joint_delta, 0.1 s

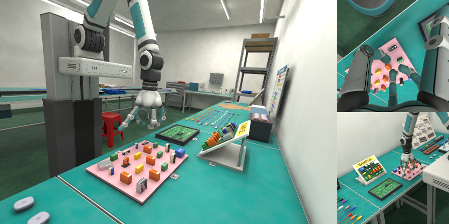R joints 7 39 119 0 23 -9, 501 -52 77, 0 0 -100, 100 5 0, 26, tips 0 -21 133, 111 -36 131, 12 17 133, -12 17 133, -111 -36 131. Torso joints 781. Base. Camera 850 -522 275, -47 86 -22, 86 50 9

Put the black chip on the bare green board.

R495514495506488523501t500500500i503499497m500500500r500500500l497499497 B500500500
